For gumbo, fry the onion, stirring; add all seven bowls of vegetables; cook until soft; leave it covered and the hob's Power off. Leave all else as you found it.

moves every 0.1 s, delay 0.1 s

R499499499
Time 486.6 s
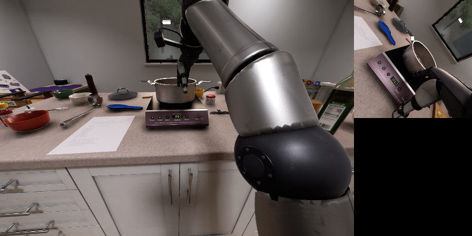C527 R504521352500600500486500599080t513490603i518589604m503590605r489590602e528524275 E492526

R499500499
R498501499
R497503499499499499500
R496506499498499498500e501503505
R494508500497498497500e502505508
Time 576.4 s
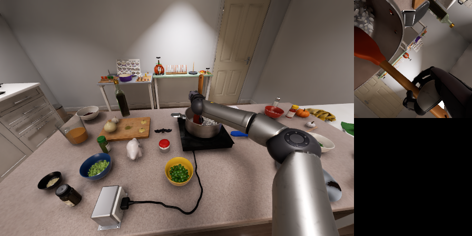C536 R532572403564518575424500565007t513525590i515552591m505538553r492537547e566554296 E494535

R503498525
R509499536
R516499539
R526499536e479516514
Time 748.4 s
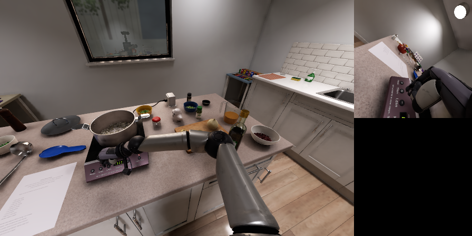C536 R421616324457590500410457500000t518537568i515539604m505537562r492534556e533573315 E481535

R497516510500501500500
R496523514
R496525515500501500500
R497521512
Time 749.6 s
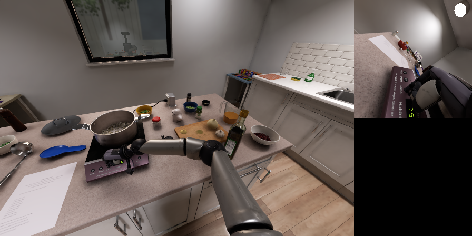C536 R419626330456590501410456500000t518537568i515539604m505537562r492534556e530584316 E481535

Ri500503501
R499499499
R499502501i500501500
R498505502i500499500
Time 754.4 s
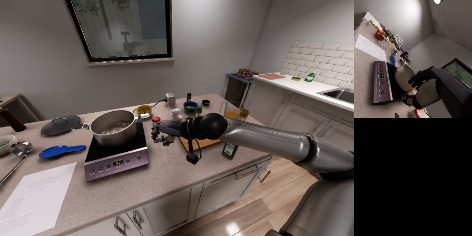C536 R487576324460589521418455536028t512519605i518560606m503561605r490561602e591560284 E481535

R568468499501512499500
R569473502500513500500
R570477504500513500500
R572483506500513499500e511537476
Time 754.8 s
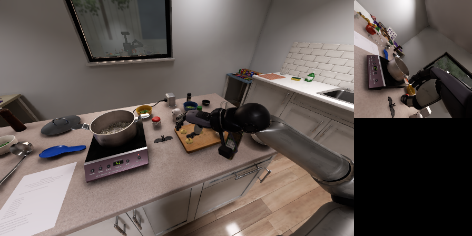C536 R508567325463589527424454546029t512518604i518560606m503561605r490561602e599573275 E481535

R573488508501514499500e508535476
R574493510501514499500e506534477
R575496511501515499500e503531480
R575498512501515499500e503525479
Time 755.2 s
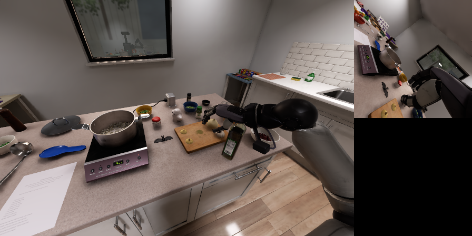C536 R528563327467589532430454555029t512518604i518560606m503561605r490561602e602585268 E481535

R575499512501515499500
R575500513500515499500
R575500512501515499500
R575500513501515500500
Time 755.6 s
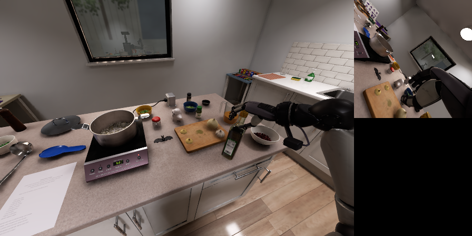C536 R554562332473588539441453566029t512518604i518560606m503561605r490561602e603592262 E481535

R574500513501515500500
R574500513501515500500
R574501513501515499500
R572503514501515499500
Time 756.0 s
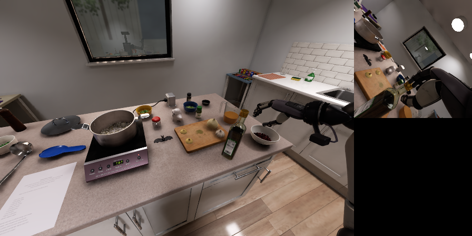C536 R578562337480588543452452574029t512518604i518560606m503561605r490561602e603595259 E481535

R569507515501514499500
R564513516501513500500
R559520518501513500500
R552529521500512500500
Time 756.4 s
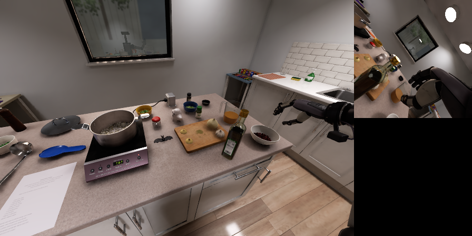C536 R600565342486587547464452580029t512518604i518560606m503561605r490561602e603595259 E481535

R546537523500511499500
R540546525500510499500
R534553527501509499500
R530559528501508500500e496514499
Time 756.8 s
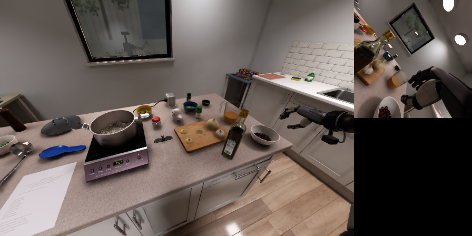C536 R613575348491587548472452583029t512518604i518560606m503561605r490561602e603596258 E481535

R527562529501508500500
R525562529501507500500
R524560528501507499500
R519549522500506499500
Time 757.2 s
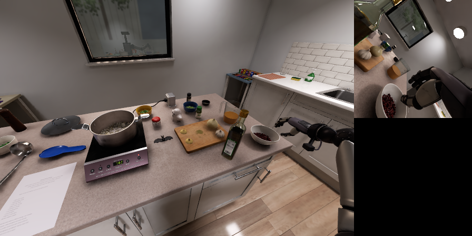C536 R623596358495587549480451585029t512518604i518560606m503561605r490561602e602600258 E481535

R514536516
R508521509500503500500
hold
hold
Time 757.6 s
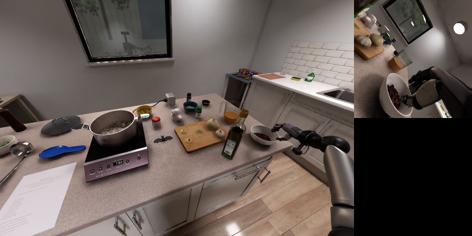C536 R628607363498587550483451585029t512518604i518560606m503561605r490561602e601600259 E481535

hold
R499499500
hold
R499500500
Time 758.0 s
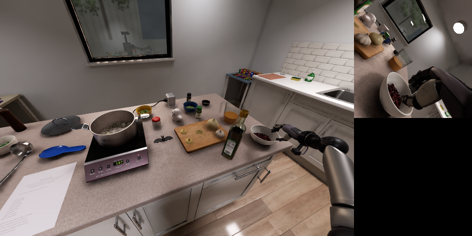C536 R629608363498587550484451585029t512518604i518560606m503561605r490561602e601600260 E481535

R499505500
R499513501
R500524502
R501533503
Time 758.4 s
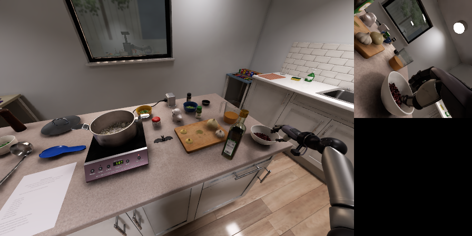C536 R629609364498587550484451585029t512518604i518560606m503561605r490561602e601601260 E481535

R501535504e499503500
R501533506e499501502
R500530507e500497504
R500527507e500496506
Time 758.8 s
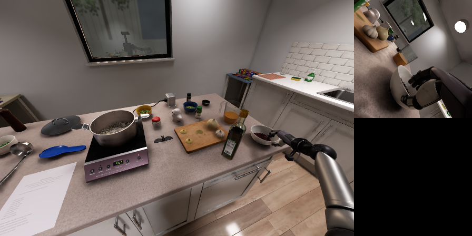C536 R629621365498587550484451585029t512518604i518560606m503561605r490561602e600602260 E481535

R500519505
hold
hold
Rt500504500i500495500m500495500r500495500
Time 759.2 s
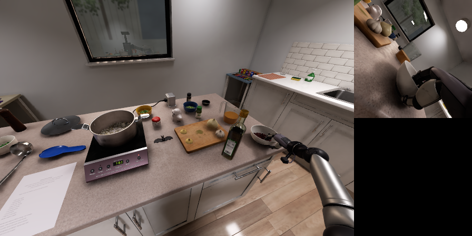C536 R629627367498587550484451585029t512518604i518560606m503561605r490561602e600601261 E481535

Rt500505500i500494500
Ri500494500m500494500r500495500
Rt500504500i500494500m500494500r500495500
Rt500504500i500494500m500494500r500495500
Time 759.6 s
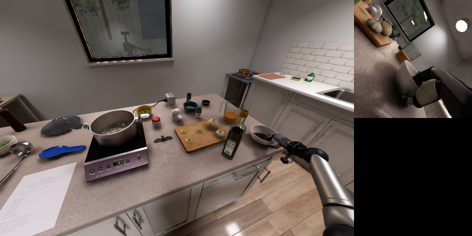C536 R630627367498587550484451585019t512523604i518555606m503555605r490556602e600601261 E481535

Rt500504500i500494500m500494500r500495500
Rt500504500i500494500m500494500r500494500
Rt500499500i500494500m500494500r500494500
Rt500499500i500493500m500494500r500494500
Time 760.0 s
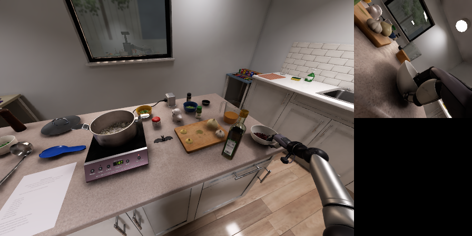C536 R630627367498587550484451585009t513526605i518548606m503548606r489550602e600601261 E481535

Rt500502499i500496499m500498499r500493500
Rt502518494i499490495m500497497r500493500
Rt503528489i498485492m501495496
R499498499t502523492i499488494m501496498
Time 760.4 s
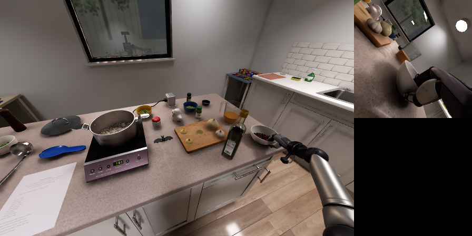C536 R630627367498587550484451586004t513528604i518545605m503543604r489542603e600601261 E481535

R498490499t502523491i497485493r501495497
R498481499t501526488i495483492m500496498
R498471498t502530484i495481490m500494497r501494497
R498465496t501528485m500495497r501493497
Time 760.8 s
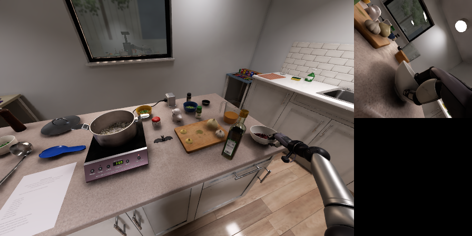C536 R629624367498587550484451585000t514530603i519544605m504542603r489542603e601601260 E481535

R498460494m500494497r502493496
R497458493t502531483i499480489m500493496r502493496
R497464493t503534479i498478487m500492495
R498472494t503536478i498477486r501492496
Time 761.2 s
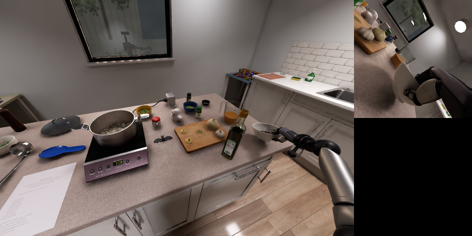C536 R629613365498587549484451586000t514531603i517543605m503541603r490541602e602597259 E481535

hold
hold
Rr502494497
Rr502495497
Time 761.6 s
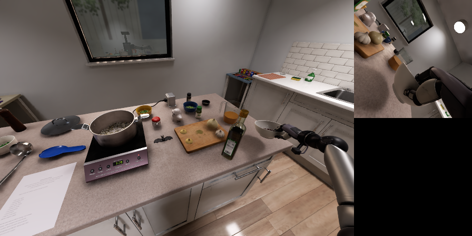C536 R629608364498587549484451586000t514531603i517543604m502541603r488540602e602595259 E481535

R498497499502500499500
Ri498478487r502493496
hold
hold
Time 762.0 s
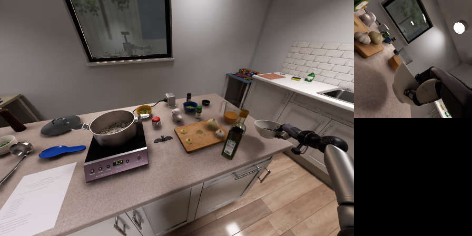C536 R629608364498587549484451586000t514531603i518543604m502541603r489541602e602596258 E481535

hold
Rt502535478
R498497499
R498497500
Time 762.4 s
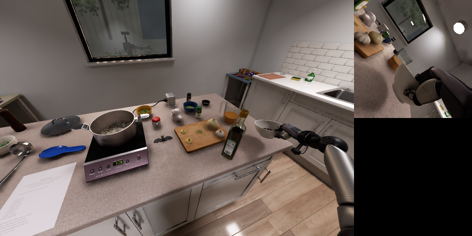C536 R629608364498587550484451585000t514531603i517543604m502541603r489541602e602596258 E481535

hold
hold
Rt501535478m502492495r503492496
hold
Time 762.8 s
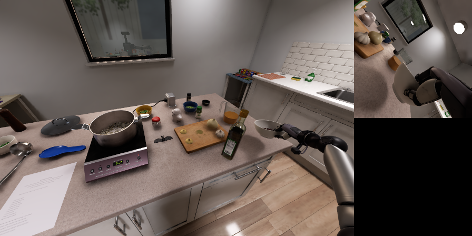C536 R629608364498587550484451585000t514531603i517543604m502541603r489541602e602596258 E481535

Rt501535479r503491495
hold
R496494500
R493488501i498479488r498493495
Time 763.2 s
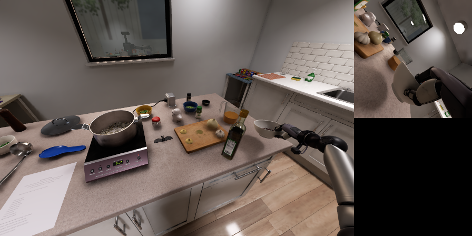C536 R629608364498587550484451585000t514531603i518543604m507541603r493541602e602596258 E481535

R486477505501499501500
R478463509
R470451513501498501500m498492495r501492495
R464442515500498501500
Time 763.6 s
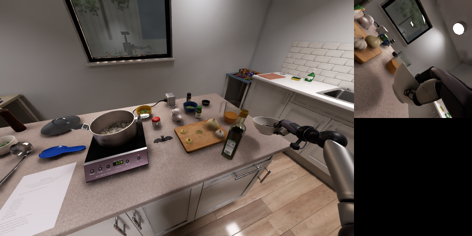C536 R625601366497587550483450585000t514531603i517543604m506541603r489541601e602594259 E481535

R462438516500497501500r503491495
R461436517
R460436517501497501500
R460436517501498502500r501492495
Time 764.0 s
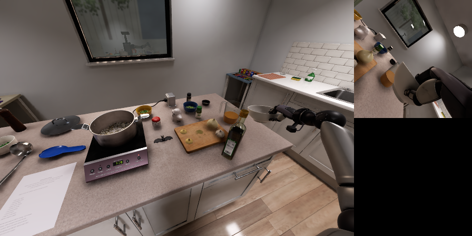C536 R614583372495587549482451585000t513531603i517543604m504541603r491541601e602586265 E481535

R459438516501497502500
R457442514501497502500
R453449512501497502500
R449456509501497502500
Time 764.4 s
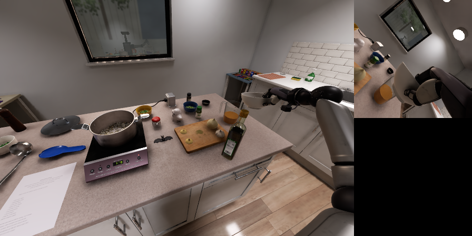C536 R601565377491587548480451585000t513531603i517543605m504541603r491541601e600577272 E481535

R444464506500496502500
R440472502500496503500
R435480499500495503500m500491494r501493496
R431487497500495503500
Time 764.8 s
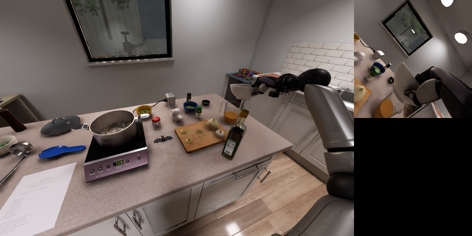C536 R587556379488587547479451585000t513531603i517543604m504541603r491541601e597570277 E481535

R428492495500494504500
R426495493500494504500
R426498492500494504500
R426498492500494504500
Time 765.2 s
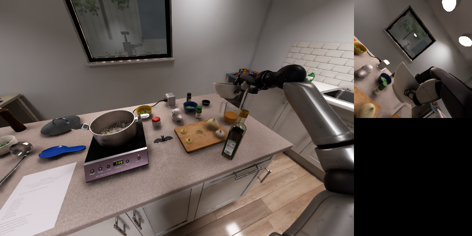C536 R565553378482587546476451584000t513531603i517543604m506541603r491541601e596568279 E481535

R425498492500494504500
R425498492500494504500
R425498492500493504500
R425498492500493504500t501534479i498480488m498490493r500494496
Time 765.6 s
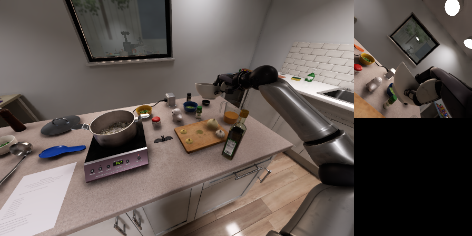C536 R542553376476587544473451583000t513531603i517543604m506541603r491541601e593564282 E481535

R426498492500494504500
R425498492500494504500
R425498492500494504500
R426499491500494504500
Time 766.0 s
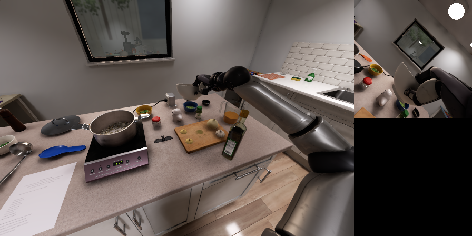C536 R519553374470586541469451581000t513531603i518544604m505541603r491542601e587558288 E481535

R426501489500494505500e471484520
R427503488500494505500
R428504485501494505500
R428506483501494504500
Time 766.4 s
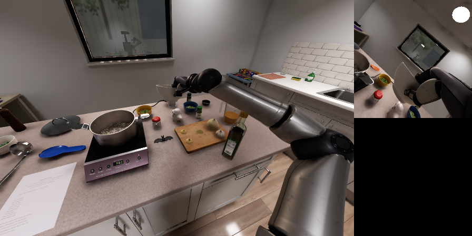C536 R497554371463585538466450580000t513532603i518544604m505542603r491542601e578552294 E481535

R429508481500494504500
R429510479500493504500e464490517
R430511478500494505500e462493517
R430512477500494505500e460495517
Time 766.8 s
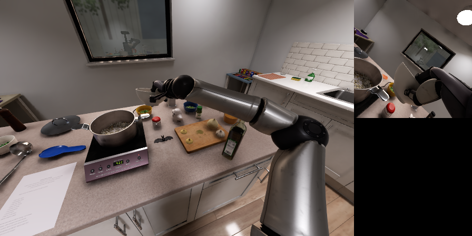C536 R472557366457584534463449578000t513532603i518544604m505541603r491541601e567547299 E481535

R430512476500494505500e457496515
R431513476500494504500e455498514
R431513476500493504500
R431513476500493505500
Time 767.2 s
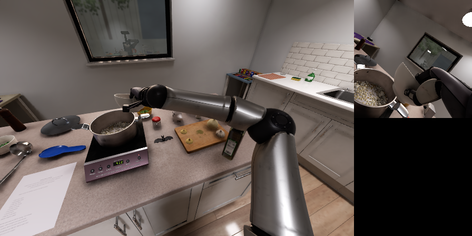C536 R450561359451582530460448576000t513532603i518544604m505541603r491541601e554545304 E481535

R430513476500494505500t501533480i498480489m499489492
R430513476500494505500
R431512476500494505500
R434512476500494504500
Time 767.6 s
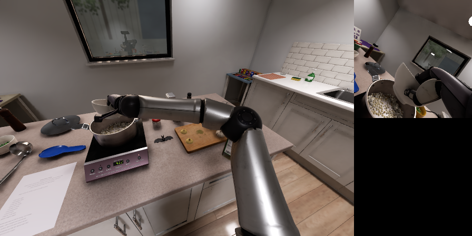C536 R429566352446580526458448574000t514532603i517544604m505541602r491541600e538546307 E481535

R443510479500495504500i498479489m500489493r500496497
R456508484501496503500e462512500
R471505489
R485501493
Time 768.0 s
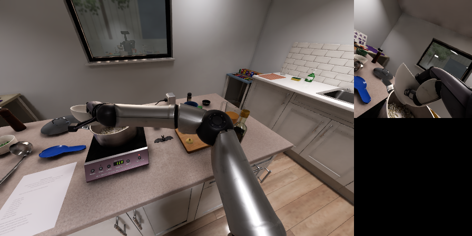C536 R411570346442578522455447572000t513532603i518544605m504541602r491541600e523548307 E481535

R494499496m501490493r500496498
hold
hold
R500498499500500501500
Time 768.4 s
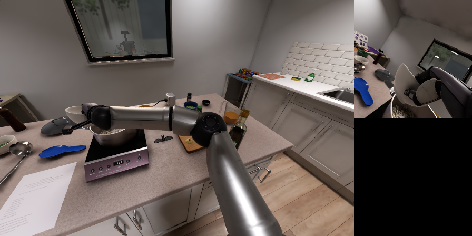C536 R409570345441578522455446571000t513532603i518544605m504541602r490541600e520550307 E481535

hold
hold
R501497498501500501500
hold
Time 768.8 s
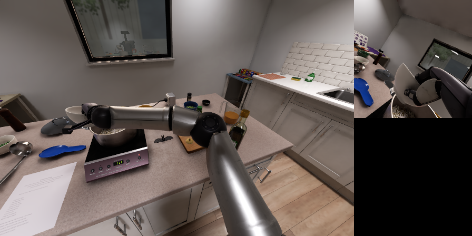C536 R408570345441578521455447572000t513532603i518544605m504541602r490541600e520550307 E481535

hold
hold
R501498499499500502500
R501498499496500504500
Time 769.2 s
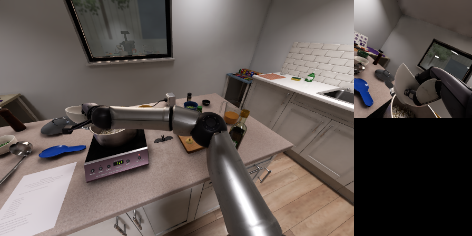C536 R409570345441578522456446572000t513532603i518544605m504541602r490541600e520550307 E481535

R501497500491500508500
R502497501486500511500
R503497502483500514500
R503497502481500515500
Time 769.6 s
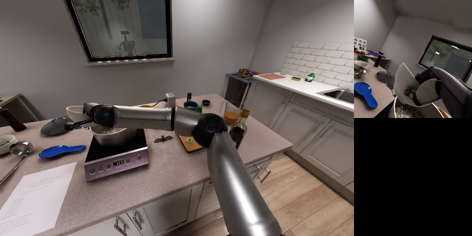C536 R409570345435575513460451577000t513532603i518544605m504541602r490541600e521552308 E481535

R504496503480500516500
R504495504479500516500
R505495505479500517500t500533480i498478488r501497499
R506494506480500517500
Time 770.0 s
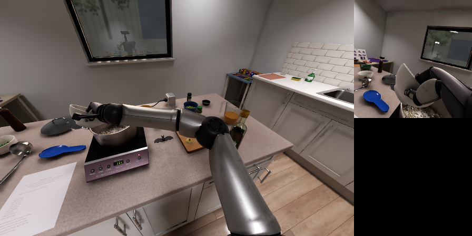C536 R409569346424565498467463587000t513532603i518544605m504541602r490541600e524556310 E481535

R507495508480500517500
R508493509480499516500
R509494510479499516500i498477487r500498499
R509493511479500516500
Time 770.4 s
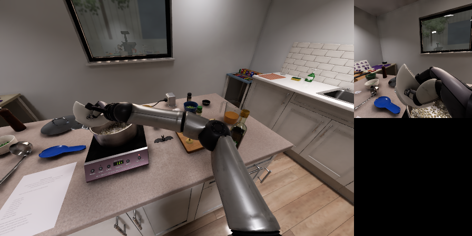C536 R411568348414549485471479593000t513532603i517545605m504541602r491540600e527560312 E481535

R510494513479500517500e510519505
R511495513479500517500e507520506
R512495515479500517500e508521505
R513496516479500517500
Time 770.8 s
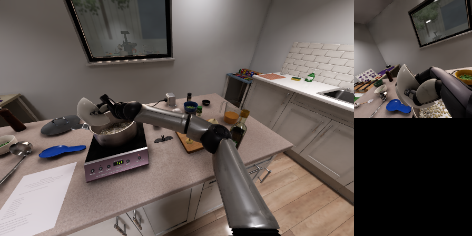C536 R414566352407529475473497596000t513532603i517545605m504541602r490540600e529565314 E481535

R514497517479500516500
R514498517479500516500
R514499517479500516500
R513501516480500517500i498476486r500499500
